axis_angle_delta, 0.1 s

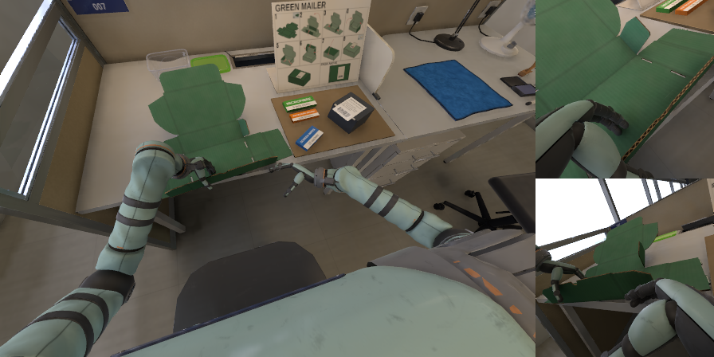R 376 -152 28, -16 91 -37, 99 17 0, 81, tips 13 -10 103, 18 90 104, 3 90 105. L 442 58 28, -34 -32 -88, -94 14 31, 59, tips 12 -3 104, 18 -75 105, 3 -75 105. Base. Head -16 53. Camera 147 -22 552, 42 -17 -89, -28 -96 5

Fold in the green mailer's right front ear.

right position: 0.3 0.0 -0.1; rotation: 0.10 1.00 0.00 0.1; thumb: 0.0 -0.1 0.0; index: 0.0 0.0 0.0; middle: 0.0 0.0 0.0
left position: 0.0 0.0 -0.6; rotation: 0.00 1.00 -0.08 0.9; gripper: 6.9; thumb: 0.0 -0.1 0.0; index: 0.0 0.0 0.0; middle: -0.2 -2.2 -0.1
base: 0.0 0.0 0.0
